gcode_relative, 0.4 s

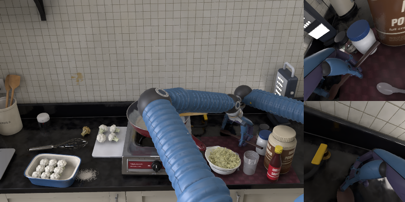R 970 62 9, -18 38 -91, 90 -32 -31, 9, tips 15 3 143, 19 30 120, 5 24 95, -8 21 90. L 805 9 24, -18 8 -98, -48 86 16, 0, tips 15 -35 145, 23 -48 141, 6 -44 141, -10 -55 137. Camera -429 408 1049, 85 1 -53, 0 -100 -3

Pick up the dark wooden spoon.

T1 G91 G1 X-0.4 Y0.3 Z4.8 A0.0 B0.0 C0.0 S31.9
T1 M100 (thumb) 1.1 -0.4 -0.5
T1 M100 (index) 5.5 44.0 27.8
T1 M100 (middle) 1.0 39.2 42.2
T1 M100 (ring) -2.0 38.7 42.4
